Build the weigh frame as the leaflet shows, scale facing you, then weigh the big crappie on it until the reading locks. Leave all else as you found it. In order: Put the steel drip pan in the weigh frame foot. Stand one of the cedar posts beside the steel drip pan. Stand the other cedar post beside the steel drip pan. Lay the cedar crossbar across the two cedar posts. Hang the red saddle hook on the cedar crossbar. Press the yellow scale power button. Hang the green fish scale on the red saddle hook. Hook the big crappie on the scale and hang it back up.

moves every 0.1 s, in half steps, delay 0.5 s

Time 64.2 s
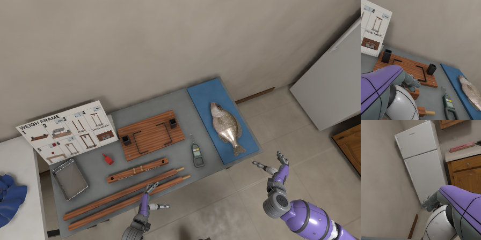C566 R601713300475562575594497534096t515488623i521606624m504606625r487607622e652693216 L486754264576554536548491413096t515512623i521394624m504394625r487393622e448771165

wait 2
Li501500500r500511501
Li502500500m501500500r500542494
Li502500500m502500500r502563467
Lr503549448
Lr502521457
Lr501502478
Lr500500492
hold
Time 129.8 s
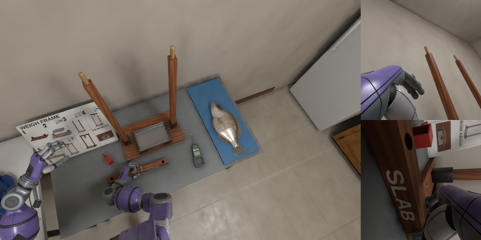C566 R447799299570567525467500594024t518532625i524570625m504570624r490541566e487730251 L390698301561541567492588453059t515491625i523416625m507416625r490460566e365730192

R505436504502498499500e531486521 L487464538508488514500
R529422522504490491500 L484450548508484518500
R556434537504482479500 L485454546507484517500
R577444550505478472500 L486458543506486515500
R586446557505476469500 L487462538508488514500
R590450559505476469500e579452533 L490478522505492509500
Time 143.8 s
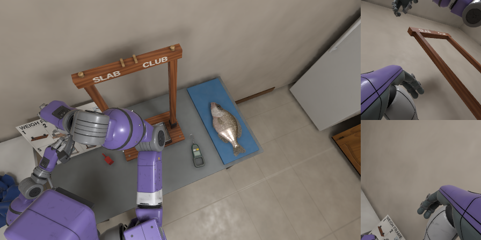C566 R413642306463593508424465554061t515509625i524585625m506585625r490541566e478673307 L386718315542548577476588458062t515491625i523415625m507415625r490460566e337748206

L518568494511538540500
L515568494513538539500
L513568495516540535500
L510568494517542534500
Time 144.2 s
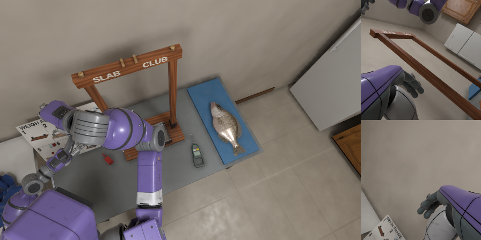C566 R413642306463593508424465554061t515509625i524585625m506585625r490541566e478673307 L390734314535562570438572467064t515492625i523413625m507414625r490460566e332743208

L509570495517544529500
L506572494517546529500
L505572493518548527500
L504572491519548526500
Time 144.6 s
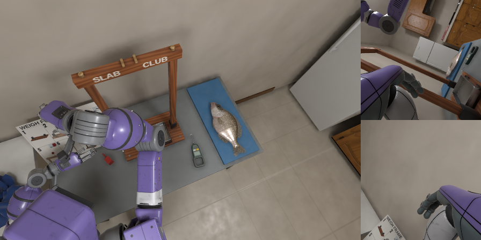C566 R413642306463593508424465554061t515509625i524585625m506585625r490541566e478673307 L394748312533567567414551492064t515492625i523413625m507414625r490460566e334744212

L504566491518544524500
L502562492516540523500
L503554494513536523500
L502542496511528519500
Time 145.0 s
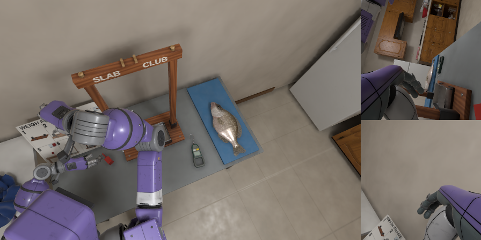C566 R413642306463593508424465554061t515509625i524585625m506585625r490541566e478673307 L396762311539566564408531525064t515492625i523413625m507414625r490460566e338745218

L501524497507518512500
L499510498
hold
hold
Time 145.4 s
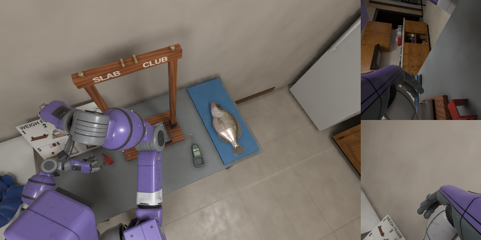C566 R413642306463593508424465554061t515509625i524585625m506585625r490541566e478673307 L397776309548565559418510556064t515492625i523413625m507414625r490460566e342745225

L511522512498502501500t500498500i500503500m500503500
L520544523498504501500t500495500i500505500m500505500
L524552525498504501500m500505500
L518546520t500499500i500501500m500501500
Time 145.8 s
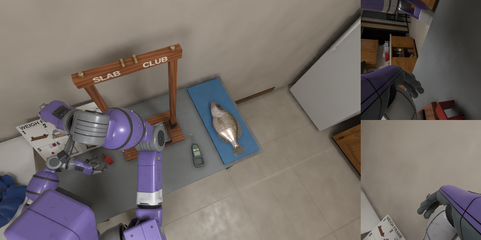C566 R413642306463593508424465554061t515509625i524585625m506585625r490541566e478673307 L397782308550567555426500567064t515492625i523413625m507414625r490460566e343745229

L514540517t500492499i500504500m500504499r500500499e522500522
L512536514t500499500i501502500m500501500r501500500
L507522508t500495500i500503500m500504500r500500499
Lt500502500i500499500m500499500r500500501
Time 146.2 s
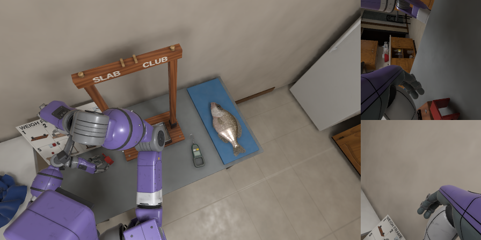C566 R413642306463593508424465554061t515509625i524585625m506585625r490541566e478673307 L400788311551567554427500569057t515489625i523417625m507417625r490460566e347745232

Li500499500
L500500500i500499500
Lt500497500i500503500m500503500
Lt500495500i500505500m500505500
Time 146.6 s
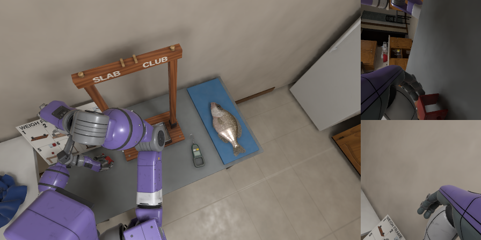C566 R413642306463593508424465554061t515509625i524585625m506585625r490541566e478673307 L402795314551567553427500569049t515484624i523420625m507420625r490460565e352746237

Li500505500
Lt500496500i500505500m500504500
Lt500496500i500505500m500504500
Li500505500m500504500
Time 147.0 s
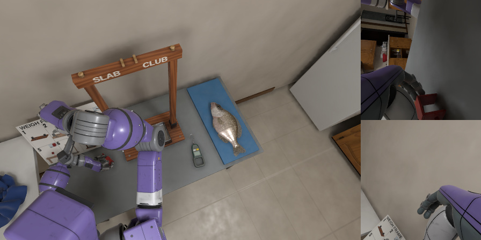C566 R413642306463593508424465554061t515509625i524585625m506585625r490541566e478673307 L403796314551568554427500569051t515486624i524420625m507420625r490460566e353746237

Lt499496500i500501500m500504500
Lt500499500i500501500m499500500
Lt501484496i499508498m499506498r500500498
Lt503469490i498516496m499514495r500500497
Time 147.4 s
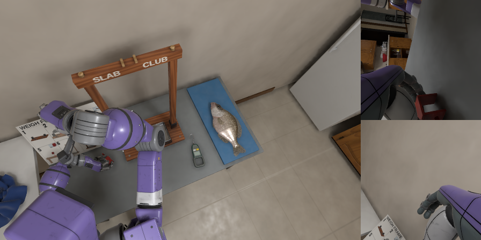C566 R413642306463593508424465554061t515509625i524585625m506585625r490541566e478673307 L403796314551568554427500569040t516480624i524426625m507425625r490460566e353746237

Lt504459483i498522493m500519492r500500497
Lt504461484r500500497
Lt504461484i498523493m499520492r500500497
Lr500500497
Lm499520493r500500497
L500494500
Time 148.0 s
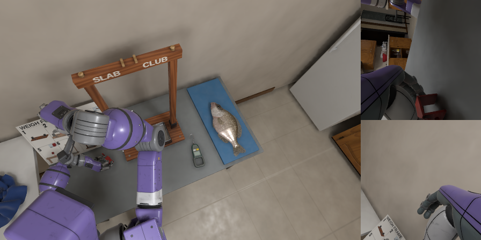C566 R413642306463593508424465554061t515509625i524585625m506585625r490541566e478673307 L403796314551568554427500569035t515478624i523428625m506428625r490460565e353746237

L500468500r500499497
L500436496
L497418483500492500500
L493418465501482502500r500499499
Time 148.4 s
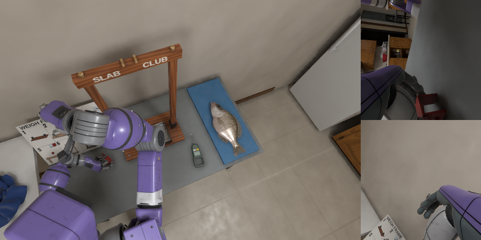C566 R413642306463593508424465554061t515509625i524585625m506585625r490541566e478673307 L403796314551568554427500569033t516477624i524429625m506428624r490460561e353746237

L491424445499474503500
L488430431498470501500
L488442428498470501500e442488416
L491452436500474500500e452482426
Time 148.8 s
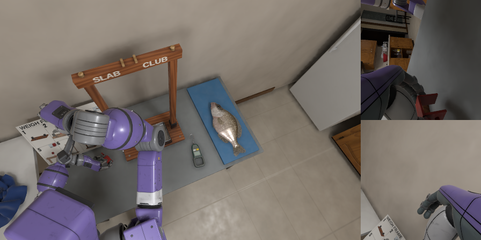C566 R413642307463593508424465554061t515509625i524585625m506585625r490541566e478673307 L403790314551568554427500569033t516477624i524429625m507429625r490459557e350745236

L496470461500486500500
hold
R501502502 L502500499
hold
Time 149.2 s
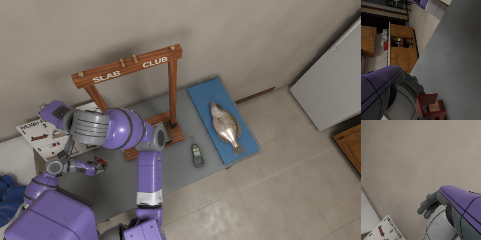C566 R413642306463593508424465554061t515509625i524585625m506585625r490541566e478673307 L400774304539569561417499556033t516477624i524429625m507429625r490458556e339744223

hold
hold
R502494499 L500494500
R501482497503500501500e502484496 L500482500e506492499
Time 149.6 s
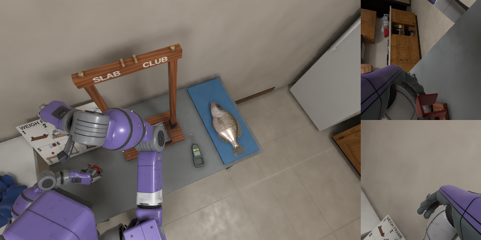C566 R413642306463593508424465554061t515509625i524585625m506585625r490541566e478673307 L399768295531569565411498545033t516477624i524429625m507429625r490458556e332742212

R501466495e505468493 L499464503e512478497
R501450495e507452489 L499448503503500501500e514462496
R502440496e506442487 L499440503e512454497
R502440496500500500500e505442485 L498440501e511452496
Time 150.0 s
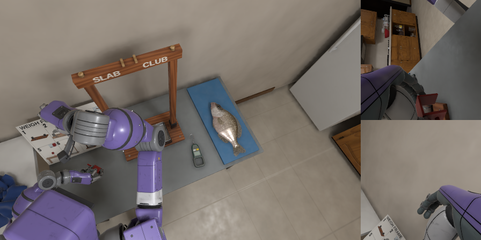C566 R413642306463593508424465554061t515509625i524585625m506585625r490541566e478673307 L399768296532569565411498545033t516477624i524429625m507429625r490458556e333742212

R501444495503500501500e507448484 L500444500e511450496
R502450496e510452485 L502450499501500502500e513452495
R501454497e511454482 L500452500e514452492
R502458499e511458482 L500458500e516452491
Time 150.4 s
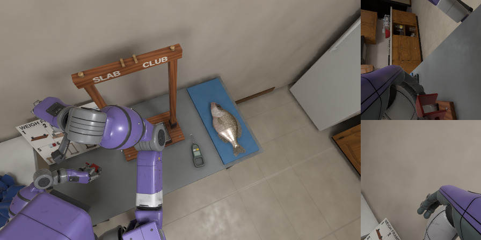C566 R414635306463592509424464554061t515509625i524585625m506585625r490541566e478666306 L399761296532569565411498545033t516477624i524429625m507429625r490458556e334738212

R500456500e510458478 L500456500e517450493
R500458500e509458476 L500458500e518452492
R498464504e510462473 L499462498e522456490
R495476507497500499500e510472473 L501476497499500498500e528460488
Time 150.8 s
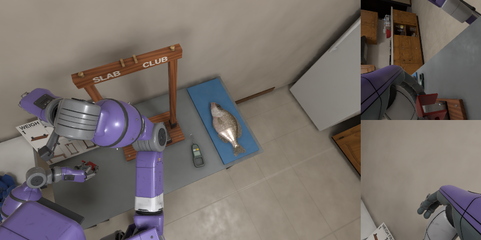C566 R414622305463592510424463553061t515509625i524585625m506585625r490541566e480655303 L399748296531568566411497545033t516477624i524429625m507429625r490458556e337728212

R495492512e508486477 L502492496496500498500e528472488
R495508512497500499500 L502506496e519492493
R496512509497500499500
L499502498498500501500t505460483r500499499
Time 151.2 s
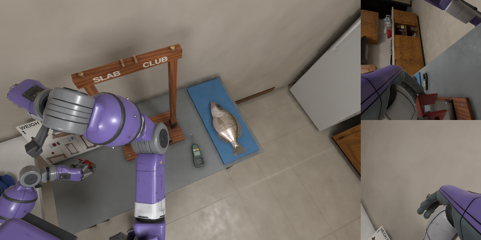C566 R414614304463592510424463553061t515509625i524585625m506585625r490541566e482646298 L399740296531568566411497545033t516477624i524429625m507429625r490458556e340718210

R501490495
hold
hold
B500498500
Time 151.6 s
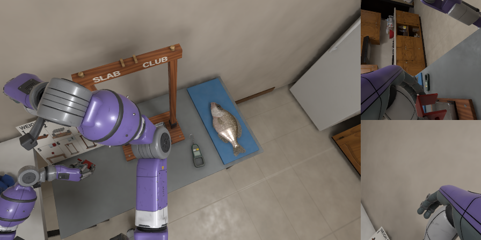C566 R413613307463593508424465554061t515509625i524585625m506585625r490541566e483642294 L399738296532569565411499545033t516477624i524429625m507429625r490458556e345712208

B500495499
B501492498
B501489498
B501486497
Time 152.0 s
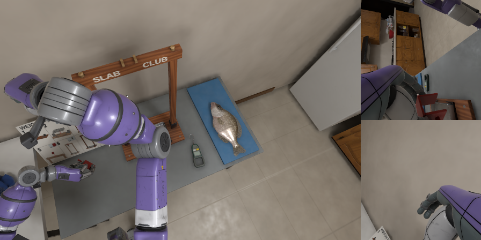C566 R413612307463593508424465554061t515509625i524585625m506585625r490541566e483643294 L399738295532569565411499545033t516477624i524429625m507429625r490457555e345713208

B501483497
B502481496
B502479496
B502476495
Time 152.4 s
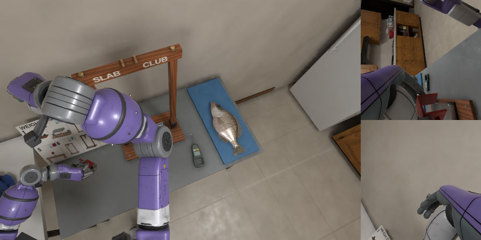C566 R415612307463593508424465554061t515509625i524585625m506585625r490541566e485643295 L401738296532569565411498546033t516477624i524429625m507429625r490457555e347713209

B502474495
B502471495
B503469494
B503467494
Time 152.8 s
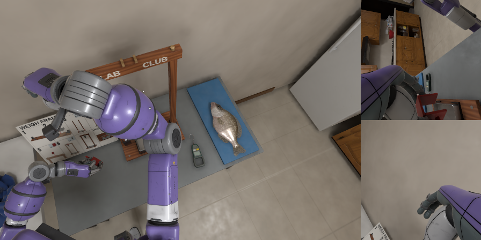C566 R423612311463593509424465555061t515509625i524585625m506585625r490541566e491643297 L408738300532569564411498546033t516477624i524429625m507429625r490457555e353713213

B503466493
B503464493
B503462492
B503462493
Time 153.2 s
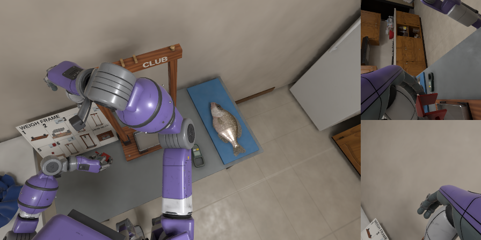C566 R434612316463593509425465556061t515509625i524585625m506585625r490541566e502643301 L419738305533569564412498548033t516477624i524429625m507429625r490457555e362713219

B503461492
B503459492
B503459492
B503458492
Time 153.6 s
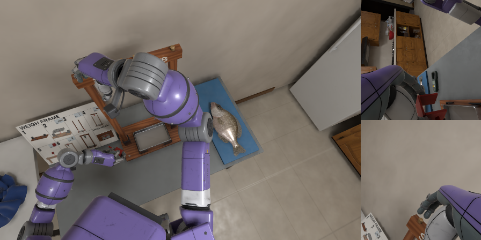C566 R449612323464593510426465558061t515509625i524585625m506585625r490541566e517643307 L434738313535569563413498549033t516477624i524429625m507429625r490457555e375713227

B503458492
B504457492
B504456492
B503458491
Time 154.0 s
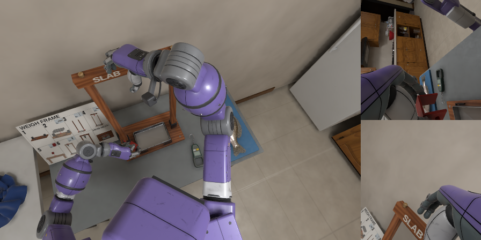C566 R467612330464593511428465559061t515509625i524585625m506585625r490541566e534643312 L452738320536569562414499551033t516477624i524429625m507429625r490457555e390713236

B503458491
B503459492
B504459493
B503460492
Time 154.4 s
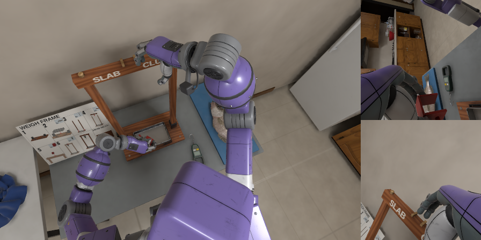C566 R485612337464593512429465561061t515509625i524585625m506585625r490541566e552643318 L470738327537569562415498553033t516477624i524429625m507429625r490457555e407713245

B503462492
B503463492
B503465493
B503466494
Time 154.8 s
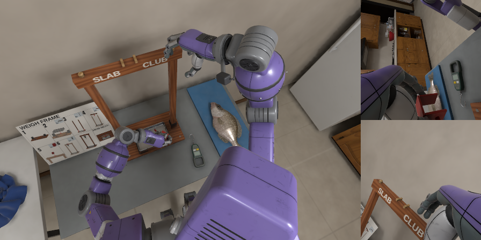C566 R504612343464593512430465563061t515509625i524585625m506585625r490541566e570643323 L489738334539569561417498555033t516477624i524429625m507429625r490457555e424713253

B503468494
B502470494
B502472495
B502475495
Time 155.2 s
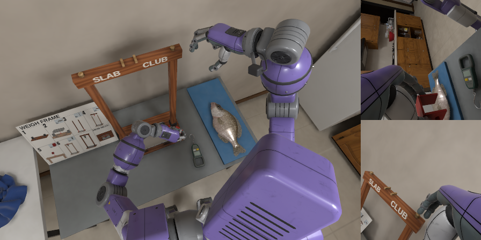C566 R522612349464593513432465564061t515509625i524585625m506585625r490541566e587643327 L506738340540569560418498557033t516477624i524429625m507429625r490457555e439713261

B502477496
B502480496
B502482497
B501485497
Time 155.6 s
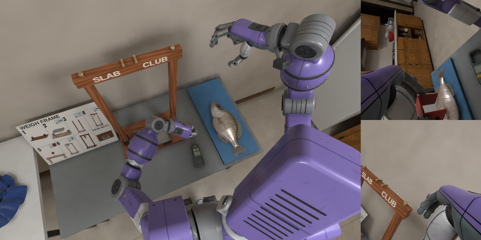C566 R534612354465593514433465565061t515509625i524585625m506585625r490541566e601643330 L518738345541570559419498558033t516477624i524429625m507429625r490457555e452713267

B501488497
B501490498
B501493499
B500496499
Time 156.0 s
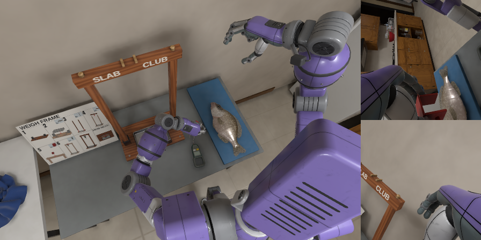C566 R546612357465593514434465566061t515509625i524585625m506585625r490541566e612643333 L530738348542569558420498559033t516477624i524429625m507429625r490457555e462713271

hold
hold
hold
hold
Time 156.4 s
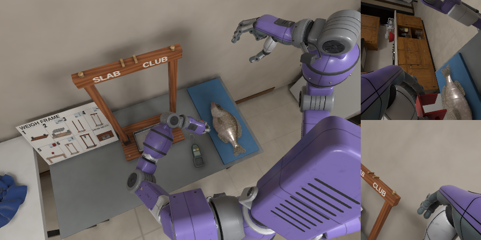C566 R551612358465593514434465566061t515509625i524585625m506585625r490541566e617643334 L535738350542569558420498560033t516477624i524429625m507429625r490457555e467713273

hold
hold
hold
L494474501496488493500t503460483
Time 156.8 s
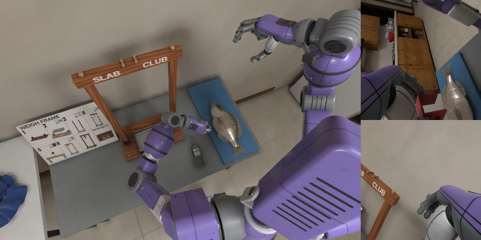C566 R552612358465593515434465567061t515509625i524585625m506585625r490541566e619643334 L536738350542569558420498560033t516477624i524429625m507429625r490457555e468713274

L489450504489474485500
L482430508485464478500
L479420508482462476500
L474410511479464475500
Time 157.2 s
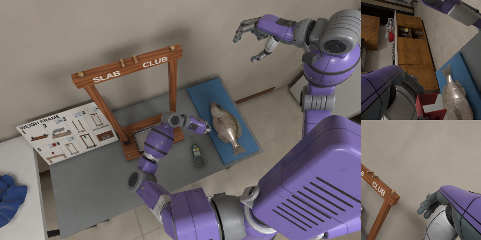C566 R552612358465593514434465567061t515509625i524585625m506585625r490541566e618643334 L536738350542569558420498560033t516477624i524429625m507429625r490457555e468713274

L472404512477464476500
L469398514474466478500
L467392515471468478500
L463382517469468479500
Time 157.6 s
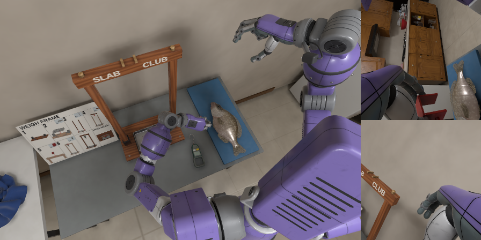C566 R552612358465593514434465567061t515509625i524585625m506585625r490541566e619643334 L534730351539570560412509547033t516477624i524429625m507429625r490457555e465712271

L462380515470470480500
L461378513471472487500
L459382510473472490500
L458378508478472494500
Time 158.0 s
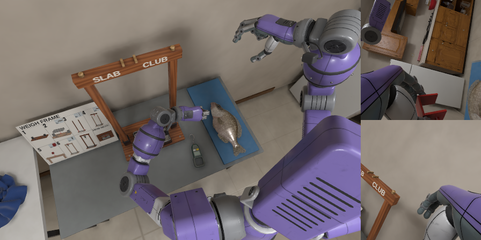C566 R552612358465593514434465567061t515509625i524585625m506585625r490541566e619643334 L527708354536574557407532517033t516477624i524429625m507429625r490457555e461708271

L458380503481470495500
L458378499483468498500
L458380495487466501500
L457382490492464502500
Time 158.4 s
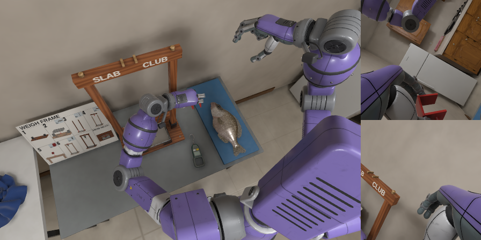C566 R552612358465593514434465567061t515509625i524585625m506585625r490541566e619643334 L520687356534580549410543493033t516477624i524429625m507429625r490457555e457697277

L456388488495462503500
L451390487498458504500
L449394483500454504500
L447398484503452505500
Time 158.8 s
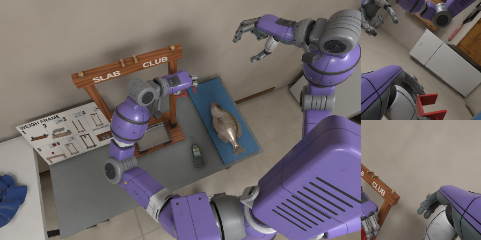C566 R552612358465593514434465567061t515509625i524585625m506585625r490541566e619643334 L510659356526587543416542465033t516477624i524429625m507429625r490457555e453681283

L449412488505450504500
L448424493506450503500
L447436496506450506500
L448448502504450507500
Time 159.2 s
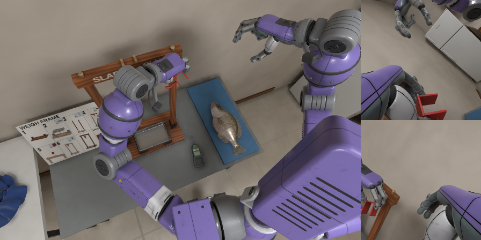C566 R552612358465593514434465567061t515509625i524585625m506585625r490541566e619643334 L500637354512589545428539442033t515477624i524429625m507429625r490457555e450664285

L453458506501450506500e509450495
L455468510499450505500
L454476513497452506500
L458484515494452506500t505460483m498520492
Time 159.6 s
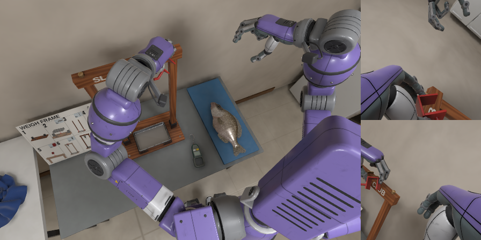C566 R552612358465593514434465567061t515509625i524585625m506585625r490541566e619643334 L489619352493587548452539422033t515477624i524429625m507429625r490457555e450650284

L460490514491452508500
L465494511489452509500
L468498509486452508500e529460511
L474502508486456508500e527456503
